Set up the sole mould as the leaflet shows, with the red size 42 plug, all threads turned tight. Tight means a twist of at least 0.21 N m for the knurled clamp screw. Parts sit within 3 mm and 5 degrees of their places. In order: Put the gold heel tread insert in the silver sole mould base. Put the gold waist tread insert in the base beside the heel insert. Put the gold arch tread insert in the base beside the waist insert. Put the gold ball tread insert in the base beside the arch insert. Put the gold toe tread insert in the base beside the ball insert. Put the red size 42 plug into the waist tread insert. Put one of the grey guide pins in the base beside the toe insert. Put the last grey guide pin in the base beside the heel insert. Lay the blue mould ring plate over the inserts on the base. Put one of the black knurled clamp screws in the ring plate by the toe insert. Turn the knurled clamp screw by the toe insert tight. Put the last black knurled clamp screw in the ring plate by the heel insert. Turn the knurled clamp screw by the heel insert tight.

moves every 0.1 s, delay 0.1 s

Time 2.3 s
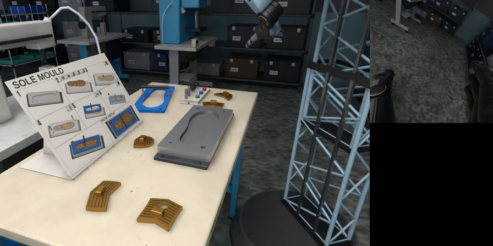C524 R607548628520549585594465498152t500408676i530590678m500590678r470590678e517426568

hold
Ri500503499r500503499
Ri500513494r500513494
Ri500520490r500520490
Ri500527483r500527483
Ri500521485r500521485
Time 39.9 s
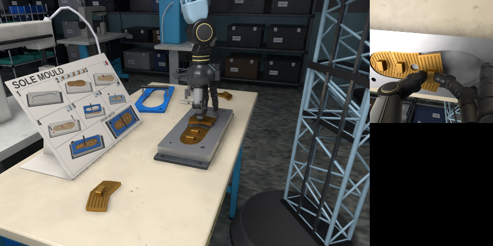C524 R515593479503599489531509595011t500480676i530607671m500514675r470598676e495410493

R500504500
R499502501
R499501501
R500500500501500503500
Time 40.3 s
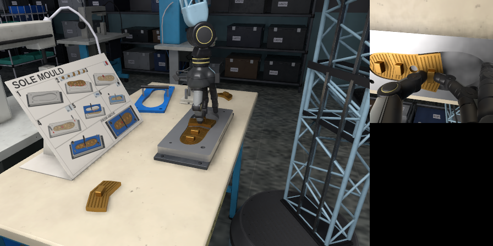C524 R515595480502599489531510595011t500480676i530607671m500514675r470598676e495412493

R502501499502500505500
R502503499502500505500
R502505499
R501505500
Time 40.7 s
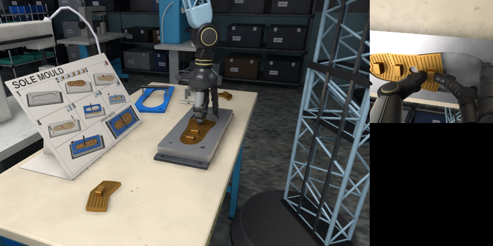C524 R515596479497600491531509595011t500480676i530607671m500514675r470598676e495413488

R500504499
R500504499t500534481m500464481r500499500
R500504499
hold
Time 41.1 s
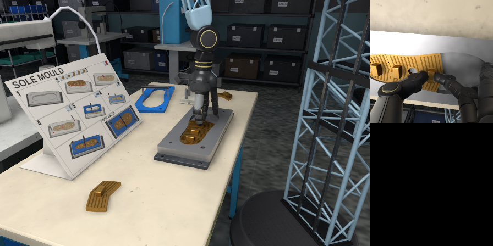C524 R515597479498600493531507595009t500482675i530607671m500515676r470601674e495414485

Rt500531483m500462479r500495502
hold
hold
R501495501r500493503
R501489501
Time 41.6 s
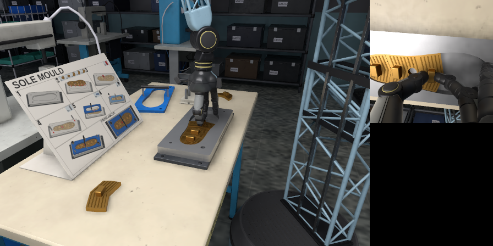C524 R515598479498600493531507595009t500483675i530607671m500515676r470601673e495414484

R501485501
R501486500
R500490499
R500495499
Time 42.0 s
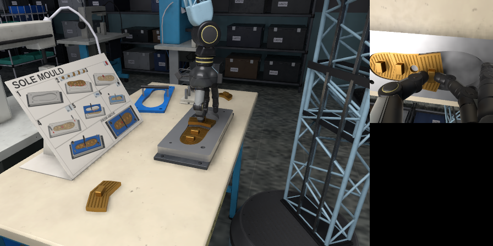C524 R515593479497600492531509595009t500483675i530607671m500515676r470595676e495410487

hold
hold
R501499502500501502500
R501499503500502505500
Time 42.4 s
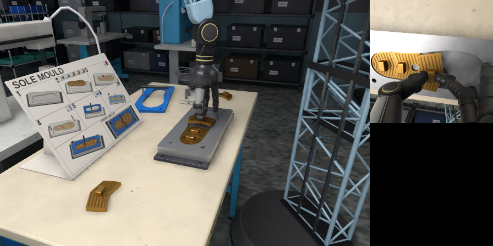C524 R515592479497600491531509595009t500483675i530607671m500515676r470595676e495410487

R501500502
R500502501
R500504501
R500504501
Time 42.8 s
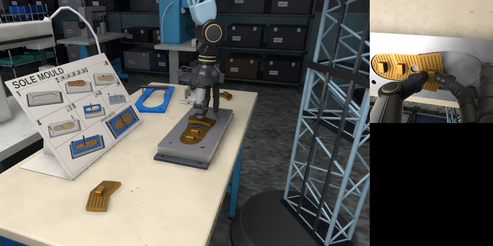C524 R515593480493599491532511594009t500483675i530607671m500515676r470595676e495412487

R501502500
R502500499
R501501499499500497500
R499502500498500495500
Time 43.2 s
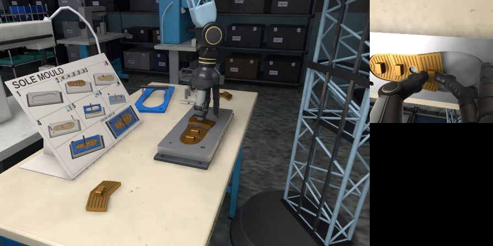C524 R516595479493599491532511594009t500483675i530607671m500515676r470595676e495413487

R498504501498500495500
R499504501
R499504499
R500505499
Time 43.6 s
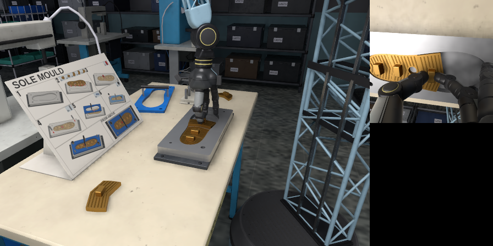C524 R515596479499599490533510594009t500483675i530607671m500515676r470595676e495413491

R500505500
hold
R501504500
hold
